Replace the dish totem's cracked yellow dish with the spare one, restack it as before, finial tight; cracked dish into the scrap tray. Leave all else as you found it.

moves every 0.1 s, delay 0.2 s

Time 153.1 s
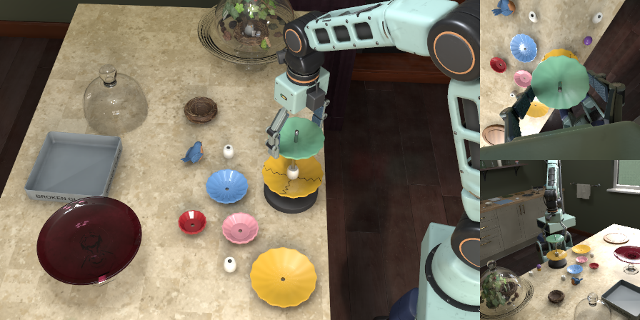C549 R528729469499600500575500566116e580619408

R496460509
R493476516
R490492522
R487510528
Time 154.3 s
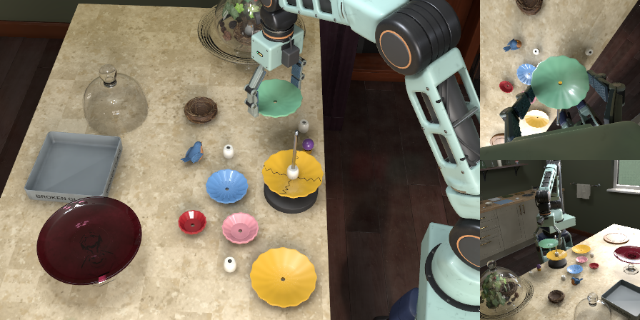C549 R516736497501600499575500566116e560637431

R495553511
R497553507
R498549503
R500542500
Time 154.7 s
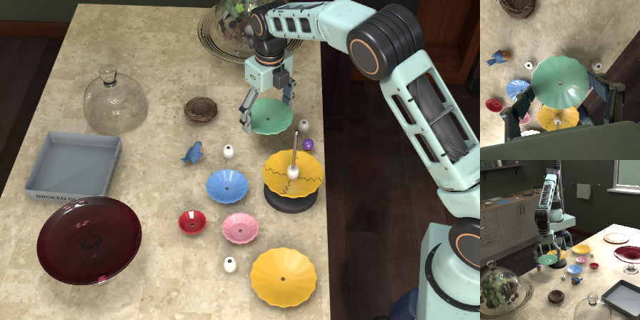C549 R513762504500600500575500566116e553648440

R500534500
R500523500
R500515500
R501507499
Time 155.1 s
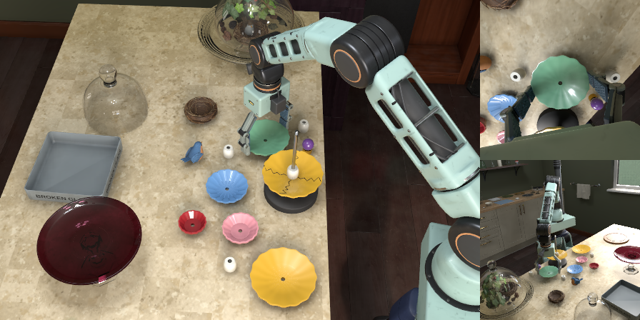C549 R513777504500600500575500566116e550656444

hold
hold
hold
R500501500500500499517
